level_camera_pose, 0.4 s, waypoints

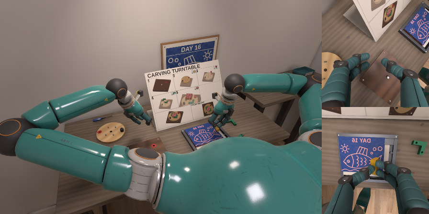R 234 564 614, -10 99 14, 91 4 42, 0, tips 0 -10 143, 12 8 144, -12 8 144. L -97 521 601, 28 91 31, 83 -7 -55, 26, tips 0 22 145, 12 -21 146, -12 -21 146. Base. Camera 1471, -2 59 80, 100 4 0
R558641404490599514591504542000t500500500i500500500m500500500 L476630400528591531583493445026t500500500i500500500m500500500 B500500500

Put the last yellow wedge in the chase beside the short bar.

R568645409493599515593501537000t500503499i500499500m500499500
